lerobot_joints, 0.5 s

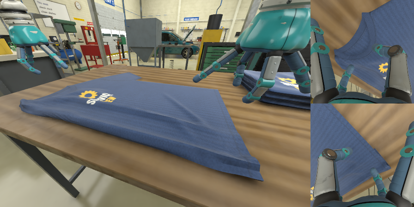R joints 92 33 -77 101 89 -85 -102, 426 -39 106, 8 1 -100, -99 -14 -8, 56, tips 0 -35 123, 96 0 108, 0 35 123, -96 0 109. L joints 87 113 -101 106 -77 68 15, 342 573 106, 7 0 -100, 99 14 7, 57, tips 0 35 123, 94 0 111, 0 -35 123, -95 0 110. Torso joints 402. Base. Head 26 32. Camera 158 39 196, 77 37 -52, 44 -90 0
{"right_j1.pos": 91.8, "right_j2.pos": 32.9, "right_j3.pos": -76.7, "right_j4.pos": 100.5, "right_j5.pos": 88.8, "right_j6.pos": -84.9, "right_j7.pos": -101.9, "right_grip.pos": 44, "right_thumb_x.pos": 0.0, "right_thumb_y.pos": -34.8, "right_thumb_z.pos": 123.0, "right_index_x.pos": 96.3, "right_index_y.pos": 0.0, "right_index_z.pos": 108.3, "right_middle_x.pos": 0.0, "right_middle_y.pos": 34.6, "right_middle_z.pos": 123.4, "right_ring_x.pos": -95.9, "right_ring_y.pos": 0.0, "right_ring_z.pos": 108.9, "left_j1.pos": 87.0, "left_j2.pos": 112.9, "left_j3.pos": -100.9, "left_j4.pos": 106.5, "left_j5.pos": -77.0, "left_j6.pos": 67.6, "left_j7.pos": 15.3, "left_grip.pos": 45, "left_thumb_x.pos": 0.0, "left_thumb_y.pos": 34.8, "left_thumb_z.pos": 122.9, "left_index_x.pos": 93.9, "left_index_y.pos": 0.0, "left_index_z.pos": 110.7, "left_middle_x.pos": 0.0, "left_middle_y.pos": -35.1, "left_middle_z.pos": 122.8, "left_ring_x.pos": -95.1, "left_ring_y.pos": 0.0, "left_ring_z.pos": 109.6, "t1.pos": 401.8, "forward.pos": 0.0, "left.pos": 0.0, "turn_left.pos": 0.0, "pan.pos": 25.9, "tilt.pos": 31.6}

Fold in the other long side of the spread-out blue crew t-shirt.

{"right_j1.pos": 92.7, "right_j2.pos": 25.2, "right_j3.pos": -77.3, "right_j4.pos": 75.2, "right_j5.pos": 92.5, "right_j6.pos": -85.7, "right_j7.pos": -119.9, "right_grip.pos": 45, "right_thumb_x.pos": 0.0, "right_thumb_y.pos": -35.5, "right_thumb_z.pos": 123.2, "right_index_x.pos": 96.1, "right_index_y.pos": 0.0, "right_index_z.pos": 108.5, "right_middle_x.pos": 0.0, "right_middle_y.pos": 35.3, "right_middle_z.pos": 123.1, "right_ring_x.pos": -95.7, "right_ring_y.pos": 0.0, "right_ring_z.pos": 109.0, "left_j1.pos": 90.9, "left_j2.pos": 96.7, "left_j3.pos": -106.0, "left_j4.pos": 86.5, "left_j5.pos": -70.9, "left_j6.pos": 70.2, "left_j7.pos": 9.7, "left_grip.pos": 45, "left_thumb_x.pos": 0.0, "left_thumb_y.pos": 35.3, "left_thumb_z.pos": 122.9, "left_index_x.pos": 96.3, "left_index_y.pos": 0.0, "left_index_z.pos": 108.2, "left_middle_x.pos": 0.0, "left_middle_y.pos": -35.5, "left_middle_z.pos": 122.7, "left_ring_x.pos": -96.8, "left_ring_y.pos": 0.0, "left_ring_z.pos": 108.0, "t1.pos": 402.4, "forward.pos": 0.0, "left.pos": 0.0, "turn_left.pos": 0.0, "pan.pos": 25.8, "tilt.pos": 31.6}
